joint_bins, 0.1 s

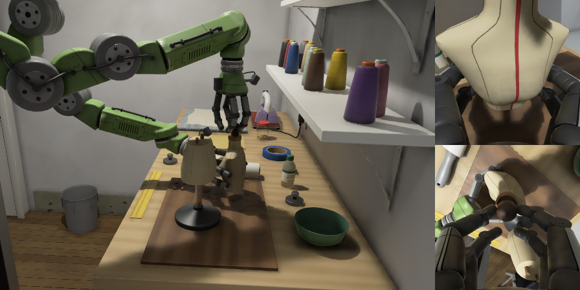R joints -22 39 56 13 126 137 -148, 618 11 1140, 2 -2 -100, 45 -89 3, 25, tips 19 -21 147, 18 20 147, -18 17 146, -18 -17 147. L joints -7 -27 76 27 91 -32 8, 636 16 996, 78 -56 -28, -58 -81 0, 85, tips 18 52 147, 18 -49 146, -18 -46 146, -18 46 147. Torso joints 825. Base. Camera 460 -918 1410, 13 94 -33, 99 -12 4

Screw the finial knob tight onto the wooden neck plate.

128 129 125 130 127 130 138 12 128 134 124 128 120 122 128 119 122 128 136 122 128 128 128 128 128 128 128 142 128 128 128 128 128 128 128 128 128 128 128 128 128 128 128 128
